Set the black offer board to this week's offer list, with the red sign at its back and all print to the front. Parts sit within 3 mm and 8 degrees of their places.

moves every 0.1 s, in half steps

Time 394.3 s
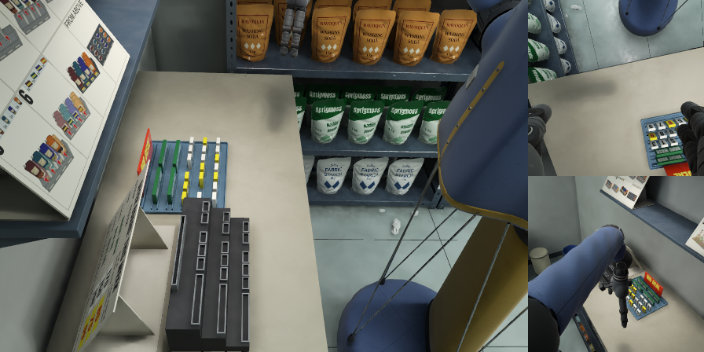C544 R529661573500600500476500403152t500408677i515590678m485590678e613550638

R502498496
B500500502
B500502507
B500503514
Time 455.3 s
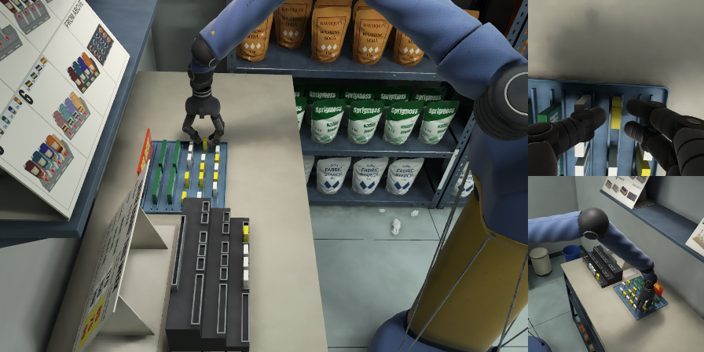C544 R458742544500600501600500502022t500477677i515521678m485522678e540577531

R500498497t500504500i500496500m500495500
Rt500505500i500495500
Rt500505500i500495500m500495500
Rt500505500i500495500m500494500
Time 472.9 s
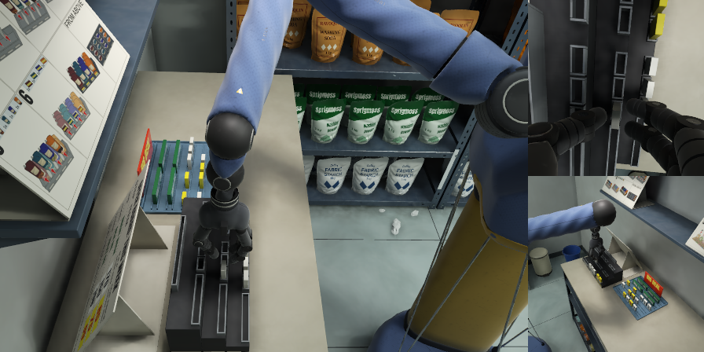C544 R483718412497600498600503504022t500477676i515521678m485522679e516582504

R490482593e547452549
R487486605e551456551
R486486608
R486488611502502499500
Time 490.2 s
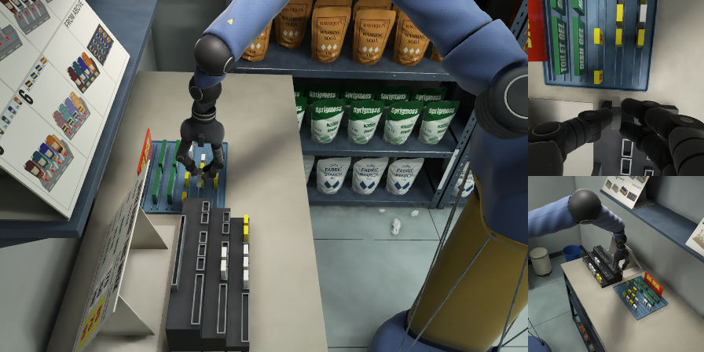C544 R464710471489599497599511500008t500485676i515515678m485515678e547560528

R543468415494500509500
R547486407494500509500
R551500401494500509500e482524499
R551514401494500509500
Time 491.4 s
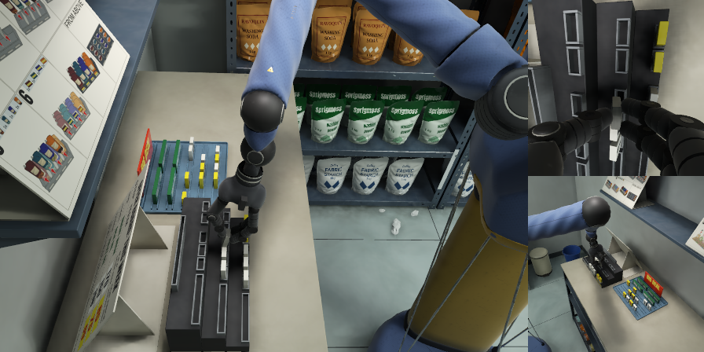C544 R485720427475596490597525499008t500485676i515515678m485515678e532572520

R503502500
R503496500
hold
hold
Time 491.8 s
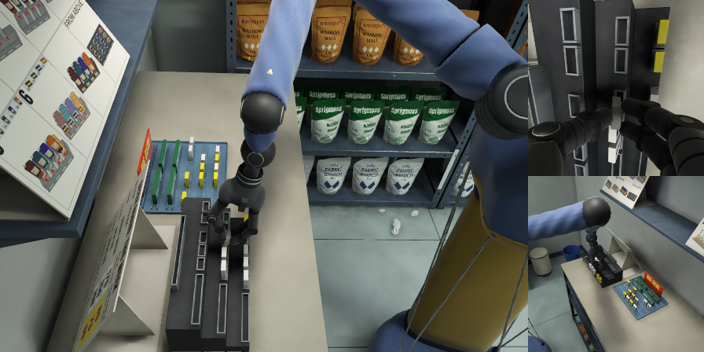C544 R485721427475596490597525499008t500485676i515515678m485515678e532572519

hold
hold
R502498503
hold
R503496500
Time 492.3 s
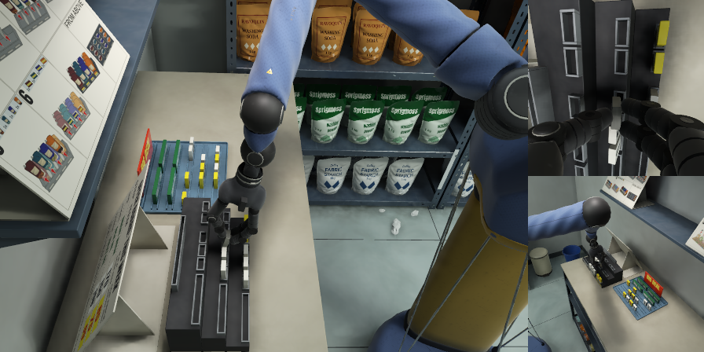C544 R485721427475596490597525499008t500485676i515515678m485515678e532572520

hold
hold
R502506499500502500500e492514499
R502512499e489516496
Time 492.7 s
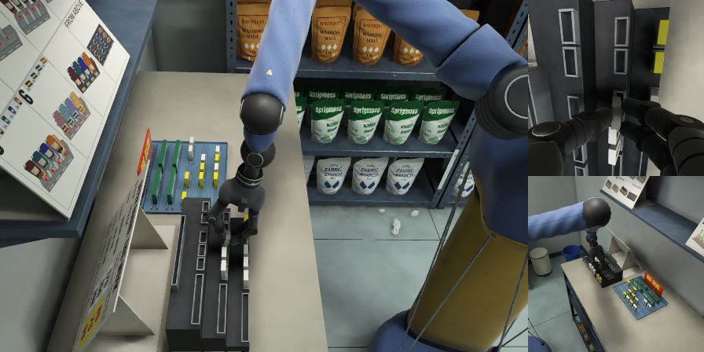C544 R485722427475596490597525498008t500485676i515515678m485515678e531573520

R504510502e492512496
R508504504e497506500
R509498506
R506498505500500497500
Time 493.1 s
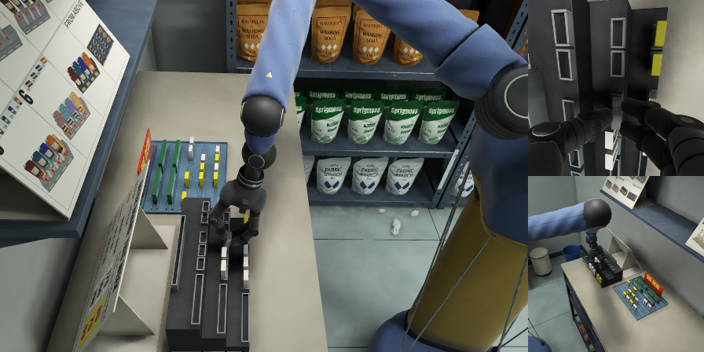C544 R486723428475596490597524498008t500485676i515515678m485515678e531574520

R500500503504500489500
R493502498507500480500
R487506492510498477500
R487506492512498476500
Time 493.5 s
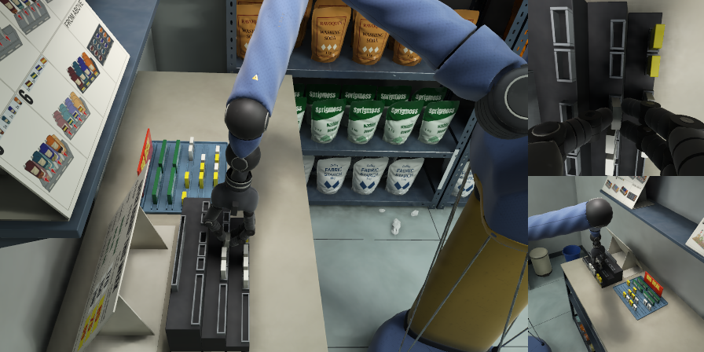C544 R484725427489599495599511500008t500485676i515515678m485515678e527575516

R490506493510500480500
R492504493508500484500
R499502496506500491500
R502498499
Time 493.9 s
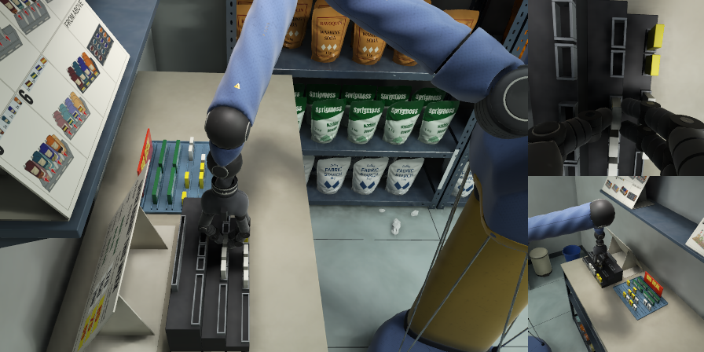C544 R483726427499600499600501500008t500485676i515515678m485515678e522579510

hold
hold
Rt500503499i500497499m500497499
Rt500499500i500499500m500499500
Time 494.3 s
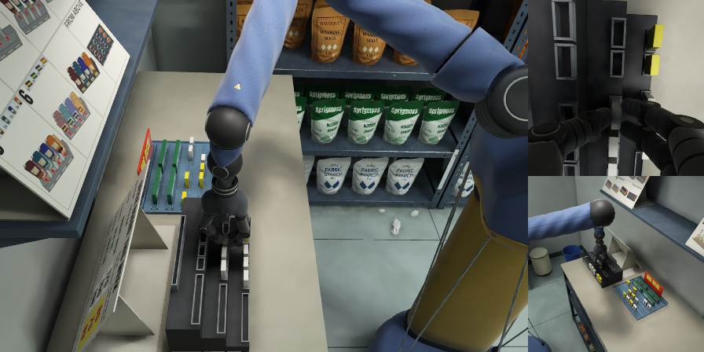C544 R483726426499600500600501500008t500484676i515515678m485515678e521579510

Rt500499500i500502500m500502500
Rt500498500i500503500m500503500
Rt500497500i500504500m500504500
Rt500494500i500505500m500505500
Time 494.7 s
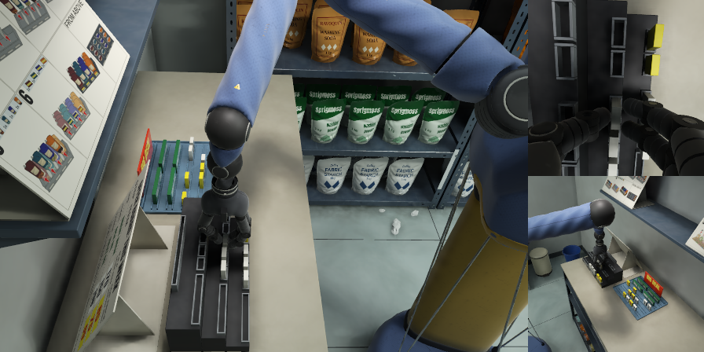C544 R483726426499600500600501500015t500481677i515518678m485518678e521579510

hold
hold
hold
hold
R501486502
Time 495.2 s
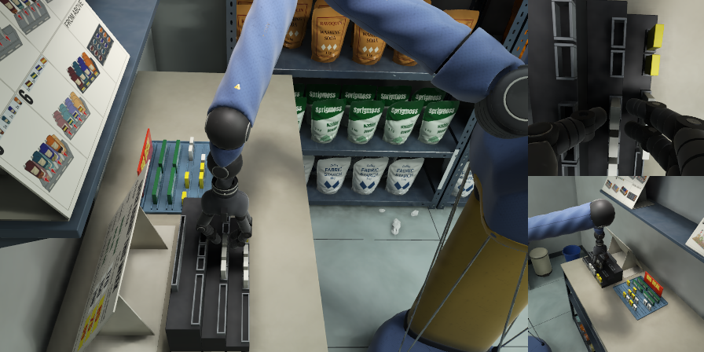C544 R483726427499600500600501500022t500477677i515522678m485522678e521579510

R501470502
R503462510
R506468525
R508482554
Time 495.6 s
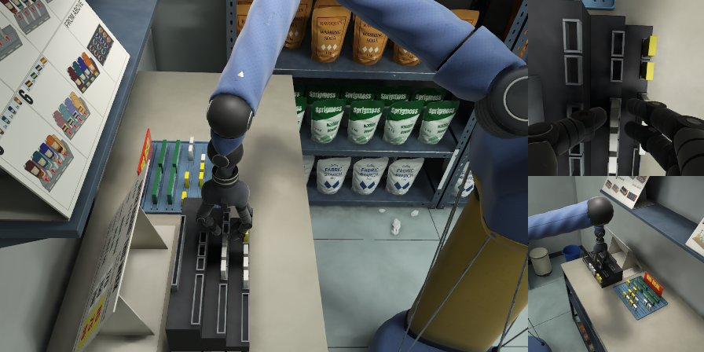C544 R483720430499600500600501500022t500477677i515522678m485522678e525575512

R510500580e537476532
R510510600e544478542
R509514608
R503514610
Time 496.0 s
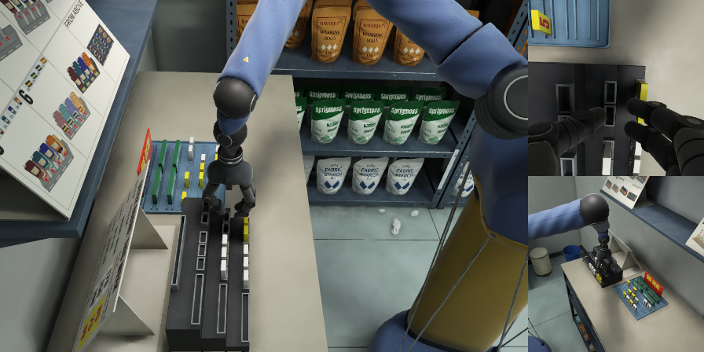C544 R485723451499600500600501500022t500477677i515522678m485522678e534569521

R499516611500498500500
R490516610e532488526
R481516607e524498522
R471516604e515502516
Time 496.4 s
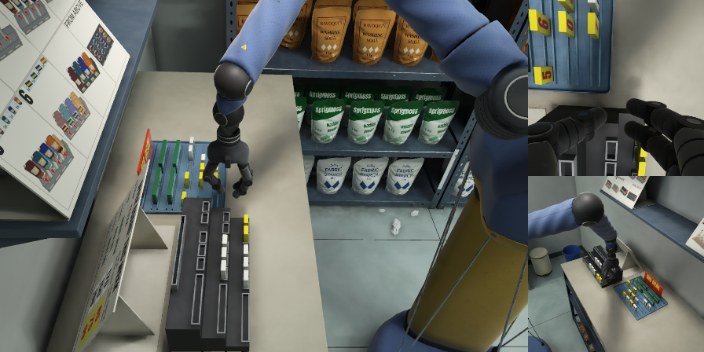C544 R482727474499600500600501501022t500477677i515522678m485522678e543565527

R464516602e506508511
R461514597e500510507
R463512590e495514504
R468512577503500500500e490516500
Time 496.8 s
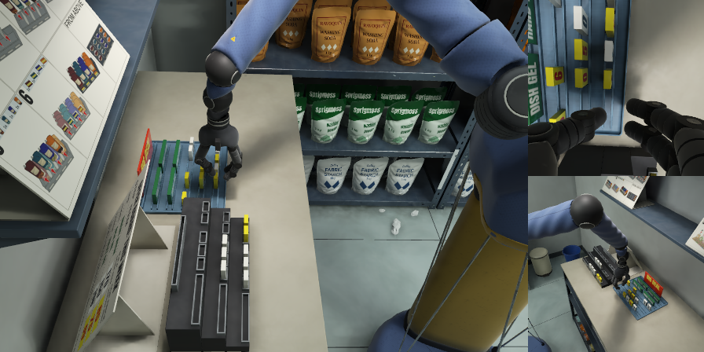C544 R474730494499600499600501501022t500477677i515522678m485522678e545565529

R473518560
R483522538
R495526516
R500520503
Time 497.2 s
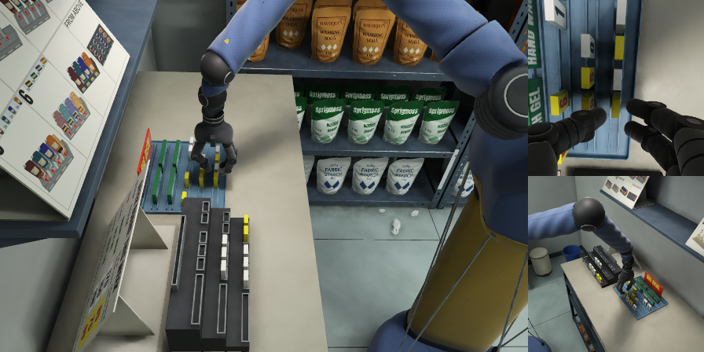C544 R471736502500600500600500501022t500477677i515522678m485522678e544568529

R503510498
hold
hold
hold
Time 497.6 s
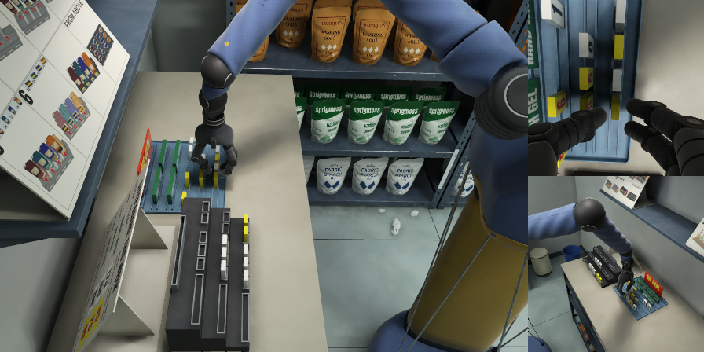C544 R471736502499600500600501501022t500477677i515522678m485522678e543568529

hold
R500496497
R499496496
hold
hold
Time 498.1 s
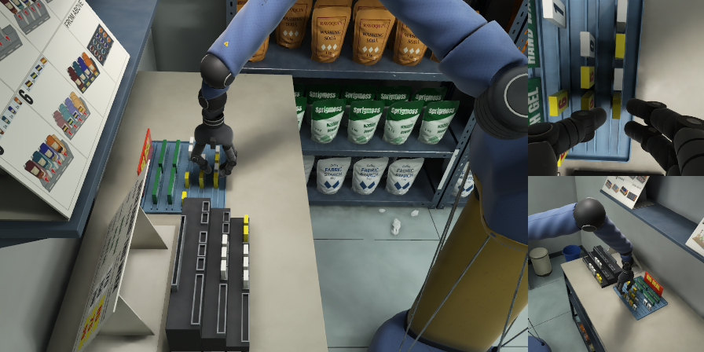C544 R470736501499600500600501501022t500477677i515522678m485522678e543568529

hold
R502516499
R502530499
R500532497
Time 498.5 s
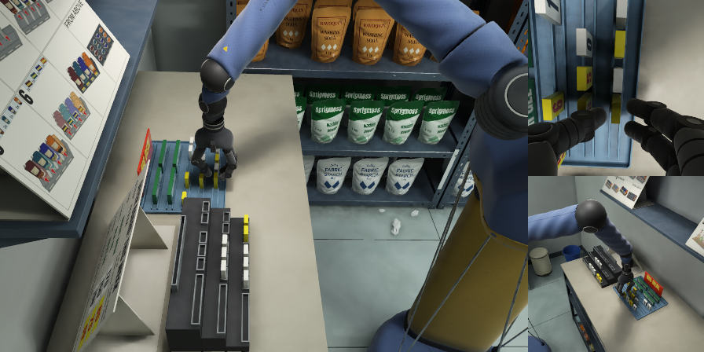C544 R471741501499600500600501501022t500477677i515522678m485522678e541571529

R502520499500500500500
R503508500
hold
hold
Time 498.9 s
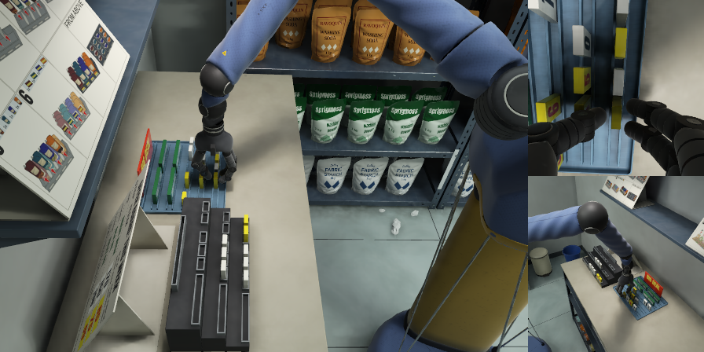C544 R471743502500600500600500501022t500477677i515522678m485522678e540572528

hold
Rt500504500i500496500m500495500
R500498497t500505500i500495500m500494500
Rt500505500i500495500m500494500
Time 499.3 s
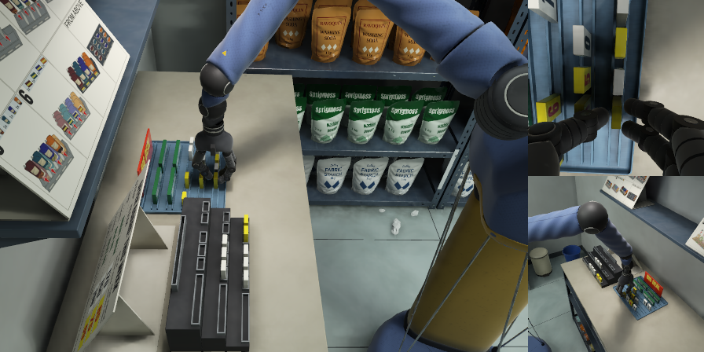C544 R470743501500600500600500501014t500481677i515518678m485517678e540572528

Rt500505500i500495500m500494500
Rt500505500i500495500m500494500
Rt500499500i500495500m500499500
Rt500502499i500498499m500497499
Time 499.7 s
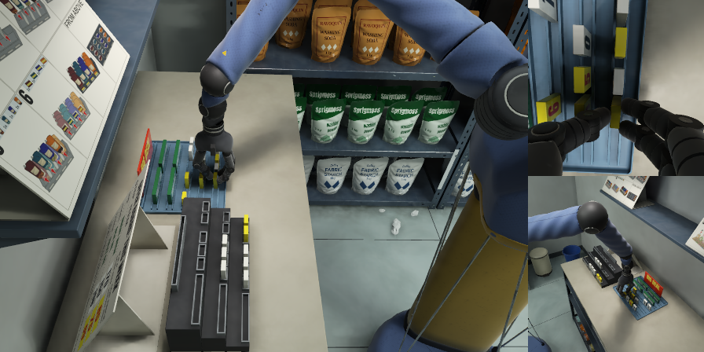C544 R471743501499600500600500501010t500482677i515514679m485514679e540572528

R502498499t500506497i500497498m500495497
Rt500510496i500496498m500493497
hold
R502494499t500508497i500495498
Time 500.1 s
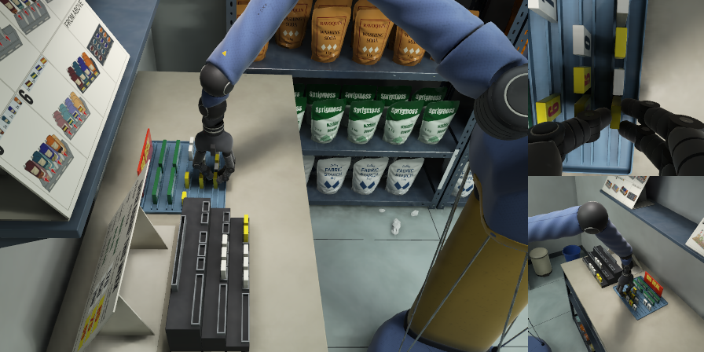C544 R470743501500600500600500501008t500484676i515514678m485514678e540572528

R502476499
R504456495e512488506
R507436480498500504500
R513426458498500507500
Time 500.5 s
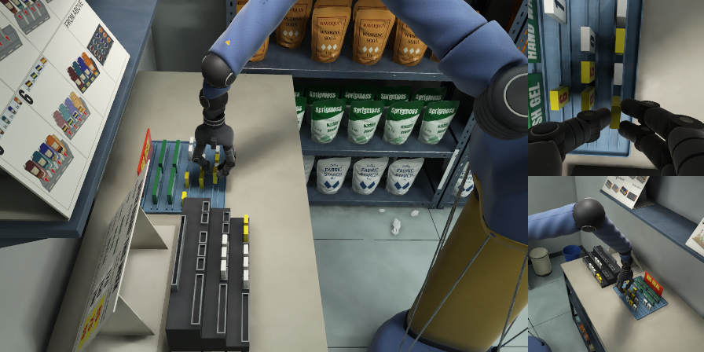C544 R471733499497600499600503501008t500484676i515514678m485514678e544568530

R519424438496500508500
R523430420494500509500
R524438412494500512500e526488515
R524444409492500513500e524492515
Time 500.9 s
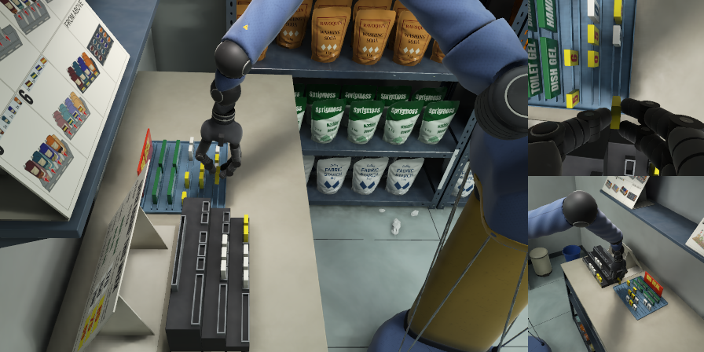C544 R475719482489599496599511501008t500484676i515514678m485514678e552560532

R526454405492502513500e514498509
R528462401492502513500
R529474396492500513500
R528484394493500510500
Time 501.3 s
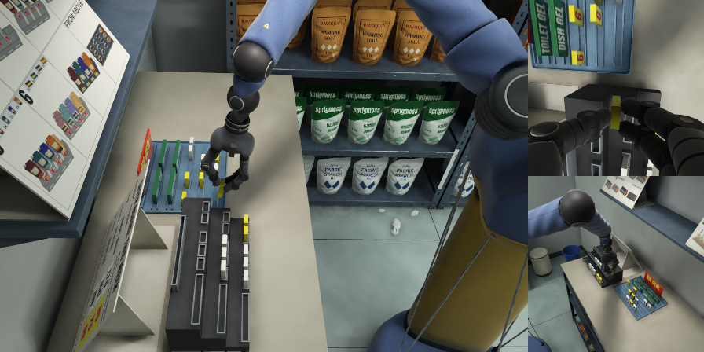C544 R480712462479598492598521499008t500484676i515514678m485514678e555559533

R527500400494500509500
R524510412495500506500e458536487
R518522431496500505500e456538485
R514530452
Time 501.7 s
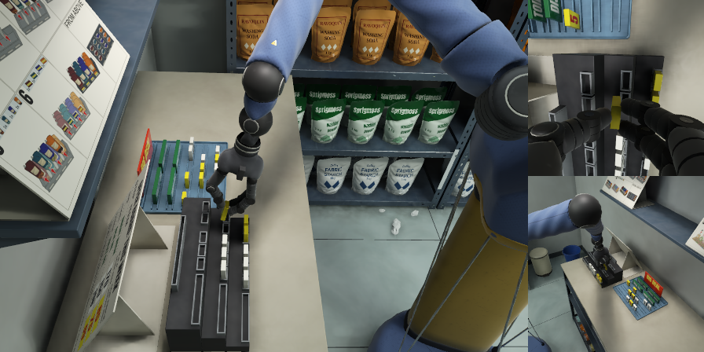C544 R484716445475596489597525499008t500484676i515514678m485514678e547564530

R511534474
R507528490
R503516498
hold
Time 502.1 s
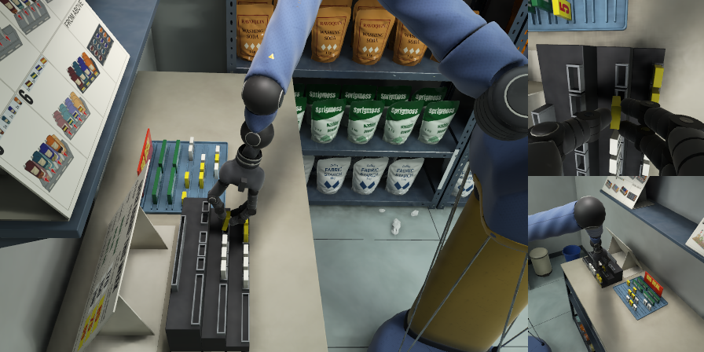C544 R484721443475596489597525498008t500484676i515514678m485514678e542568528

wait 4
R503498500
hold
hold
R503496500
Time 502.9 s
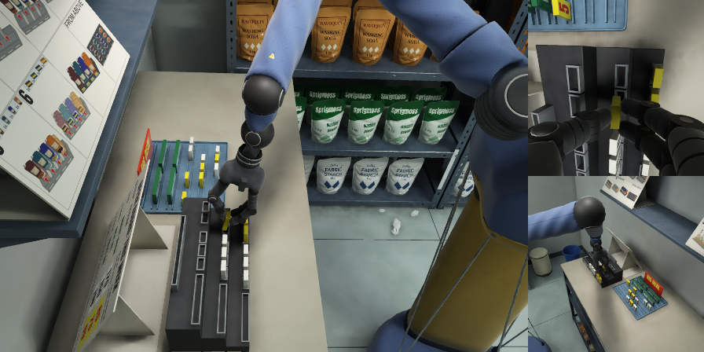C544 R485721443475596489597525499008t500484676i515514678m485514678e542568528

hold
hold
R503508498501498502500
R504514499502496503500
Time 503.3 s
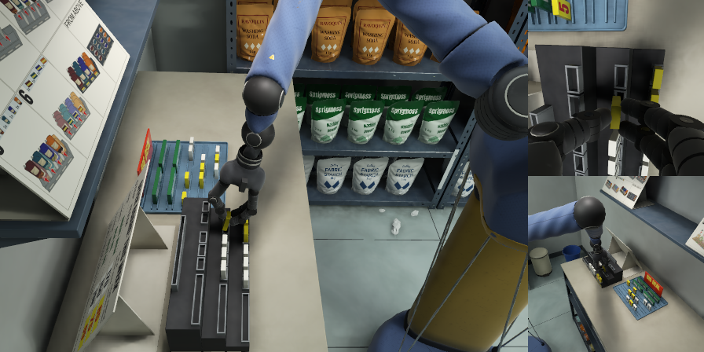C544 R485722443475596489597526500008t500484676i515514678m485514678e542568528

R506512501502498503500
R508504504
R508500504
R506498505500500497500
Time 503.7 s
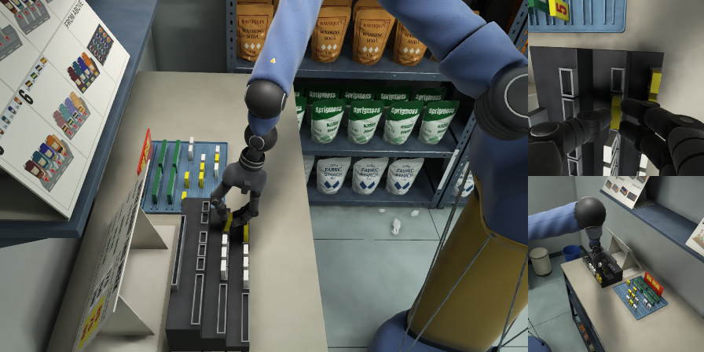C544 R486724444474596490596526500008t500484676i515514678m485514678e541568528

R498500501503498490500
R493502498506498481500
R490504493509498476500
R486506491512500476500
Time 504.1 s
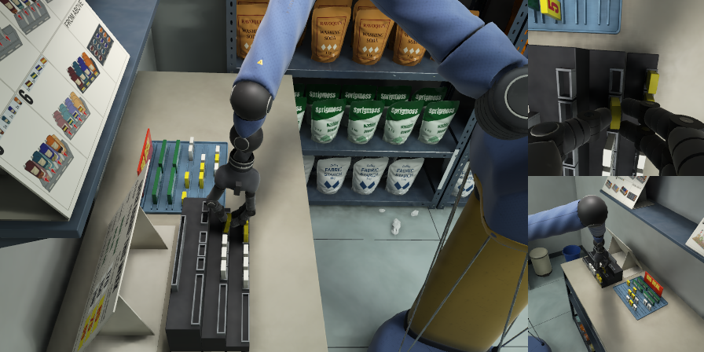C544 R484725444487599494599513502008t500484676i515514678m485514678e537569523

R488506491512500479500
R491504492511500484500
R496502495506500491500
hold
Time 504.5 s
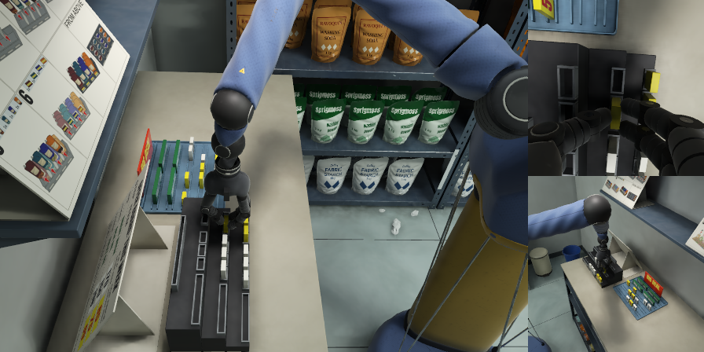C544 R483726442497600499600503503008t500484676i515514678m485514678e530571517

hold
hold
R503498500t500505498i500496498m500495498
Rt500502499i500499499m500498499
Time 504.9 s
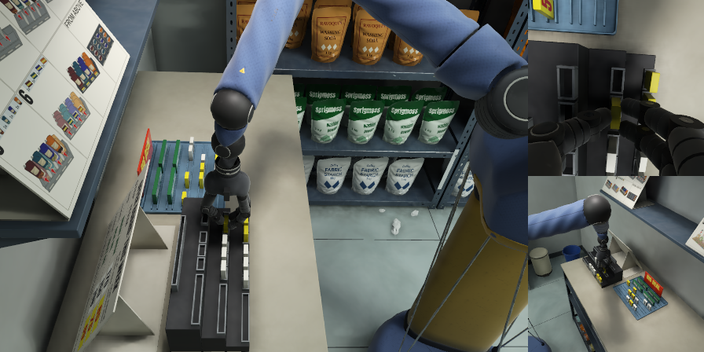C544 R483726442497600499600503503008t500484676i515514677m485514678e530572517

Rt500499500i500501500m500501500
Rt500498500i500502500m500502500
Rt500497500i500503500m500503500
Rt500496500i500504500m500504500
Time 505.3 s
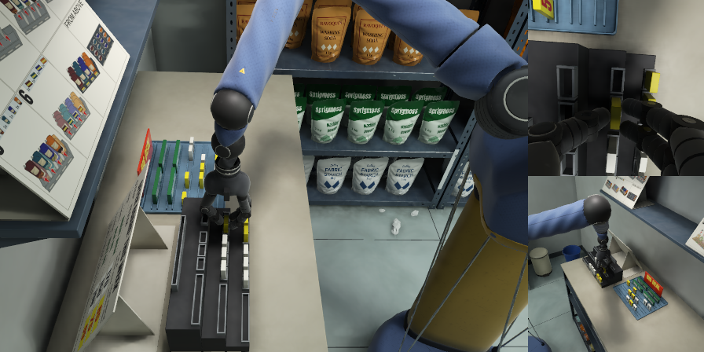C544 R483726442497600499600503503013t500481676i515517677m485516678e530571517

Rt500496500i500505500m500506500
hold
hold
hold
R503494500i500501501
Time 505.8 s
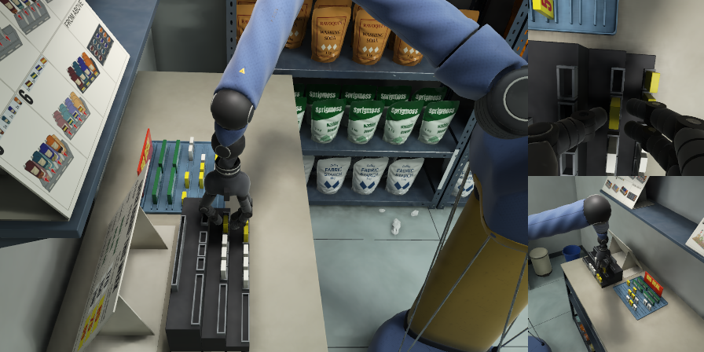C544 R483726442497600499600503503021t500477676i515521678m485522678e530571517

R501478502
R498460504t500499500e511494512
R488452517
R472456533
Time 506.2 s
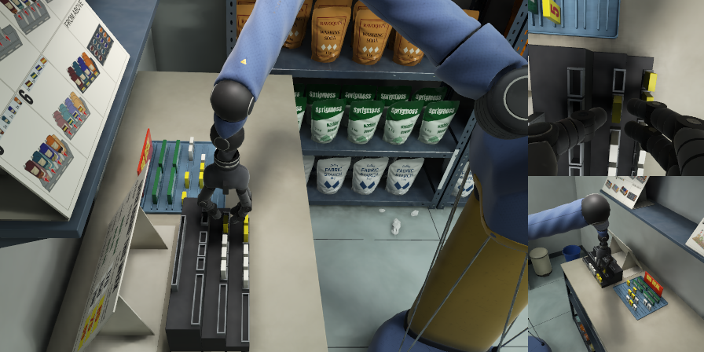C544 R481720444497600499600503503023t500477676i515522678m485522678e533569519

R451464555502500499500
R435470569
R425482579
R425496579500502497500e493508498
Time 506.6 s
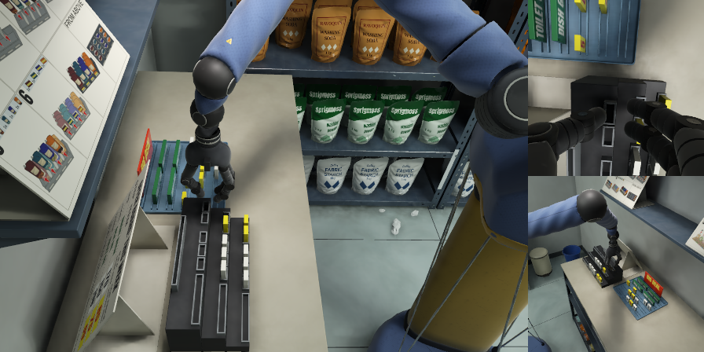C544 R469714458498600499600502503023t500477676i515522678m485522678e537564520

R428516577e481522492
R431532575e472530486
R439550569503500500500e463538480
R446560558
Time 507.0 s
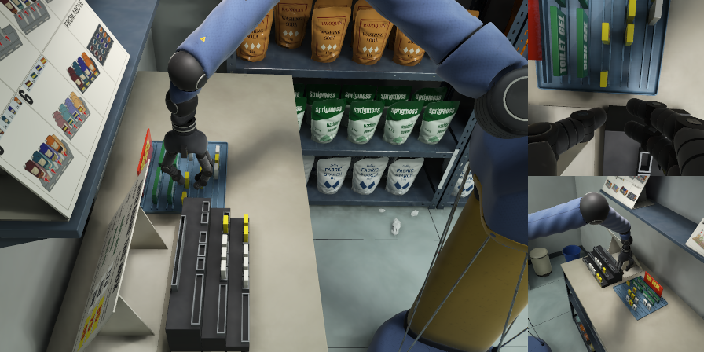C544 R454721473500600500600500502023t500477676i515522678m485522678e533569519

R464566539
R480562523501502502500
R494550509
R502534503
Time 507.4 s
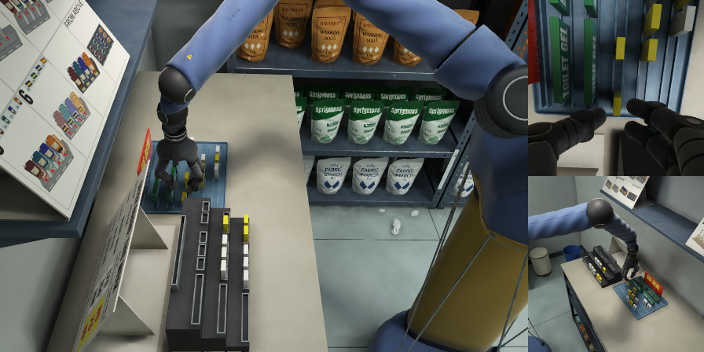C544 R448734480501600500600499501023t500477676i515522678m485522678e527576516

R504516499
R504504499
hold
R502498499
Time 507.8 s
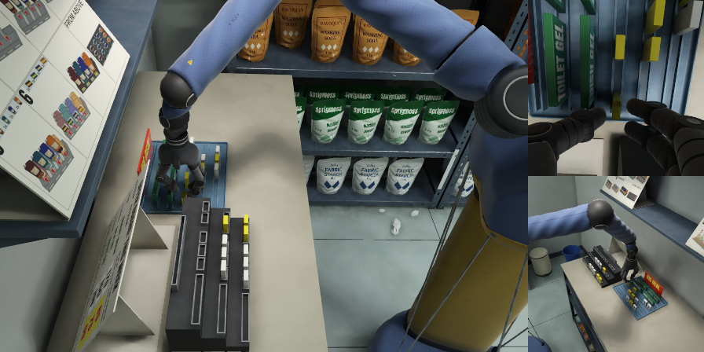C544 R449736480500600500600500501023t500477676i515522678m485522678e526577516

R502500499
R502514499
R502528499
R500528497
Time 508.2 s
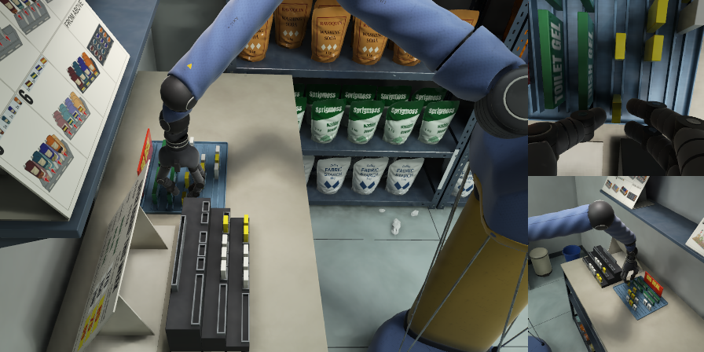C544 R448740480500600500600500501023t500477676i515522678m485522678e525579515

R500520497
Re490520497
hold
R503496500
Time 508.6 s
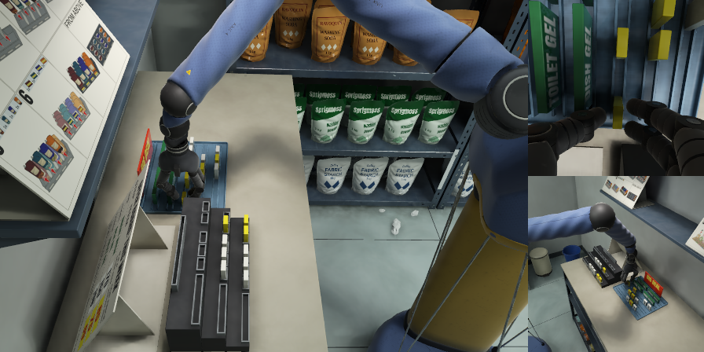C544 R448743479500600500600500501023t500477676i515522678m485522678e524581515

hold
hold
Rt500504501i500494500m500494500
hold
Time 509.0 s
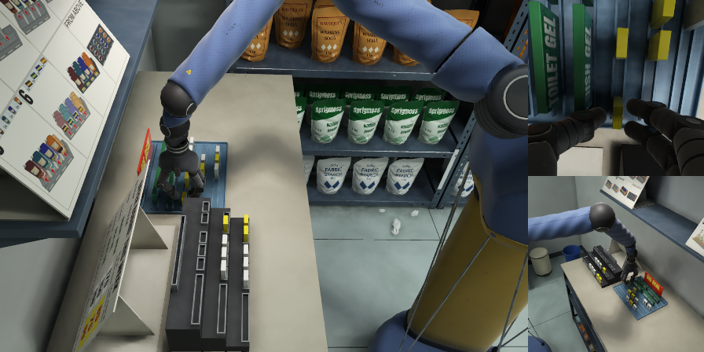C544 R448743479500600500600500501021t500477677i515521679m485521678e524581515

Rt500505500i500494500m500494500
Rt500506500i500494500m500494500
Rt500506500i500494500m500494500
Rt500501500i500497500m500499500
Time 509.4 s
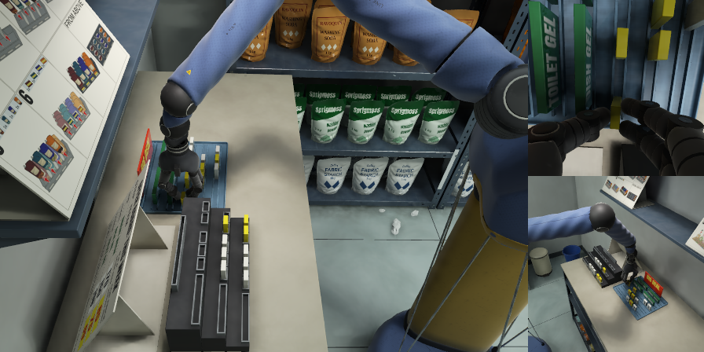C544 R448743479500600500600500501009t500483678i515514679m485514679e524581515

Rt500503498i500497498m500497498
Rt500507496i500495497m500495497
Rt500509496i500494497m500493497
hold
